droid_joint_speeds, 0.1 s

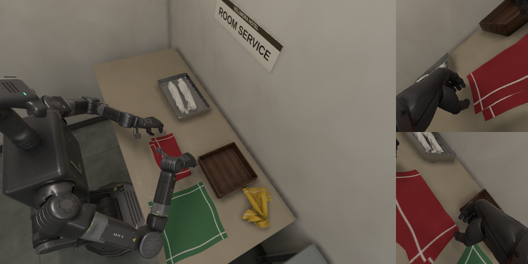R joints 44 32 -47 107 36 -78 29, 503 -117 888, 0 0 -100, 93 37 0, 30, tips 15 24 124, 21 70 125, 4 70 125, -13 70 122, -28 72 109. L joints 28 40 -48 124 9 -81 57, 444 158 861, 17 0 -99, -99 0 -17, 30, tips 15 -24 124, 21 -69 126, 4 -70 125, -12 -70 122, -28 -72 110. Torso joints 308. Base. Camera 292 -521 1875, 31 47 -82, 89 -45 8

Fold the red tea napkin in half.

[0.00, 0.00, 0.00, 0.00, 0.00, 0.00, 0.00, 0.68, 0.000, 0.000, 0.000, 0.000, 0.000, 0.000, 0.000, 0.000, 0.000, 0.000, 0.000, 0.000, 0.000, 0.000, 0.000, -0.04, 0.01, -0.01, -0.01, -0.04, 0.04, 0.02, 0.69, 0.000, 0.000, 0.000, 0.000, 0.000, 0.000, 0.000, 0.000, 0.000, 0.000, 0.000, 0.000, 0.000, 0.000, 0.000, 0.000, 0.000, 0.000, 0.00]
